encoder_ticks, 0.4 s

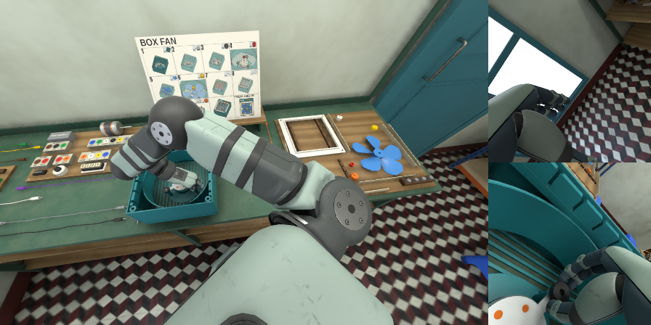R joints 112 -18 30 73 65 -64 123, 429 -85 64, 1 1 -100, -79 -62 -1, 23, tips 13 21 104, 19 57 105, 5 56 105, -8 36 47. L joints 153 33 -104 127 -58 8 -34, 141 591 168, 0 0 -100, -63 -78 0, 81, tips 13 10 103, 18 -89 104, 3 -89 105, -11 -90 102. Torso joints 718. Base. Head -43 57. Camera 105 -43 638, 40 -37 -84, -68 -74 0
3322,1843,2394,2882,2789,1316,3442,23,13,21,104,19,57,105,5,56,105,-8,36,47,3791,2422,868,3491,1385,2140,1662,81,13,10,103,18,-89,104,3,-89,105,-11,-90,102,718,0,0,2048,1564,2699

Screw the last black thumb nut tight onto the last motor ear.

3391,1820,2484,3098,2821,1659,3129,30,12,17,104,19,60,105,5,60,105,-8,35,49,3790,2421,869,3494,1386,2141,1661,81,13,10,103,18,-89,104,3,-89,105,-11,-90,102,719,0,0,2048,1564,2699
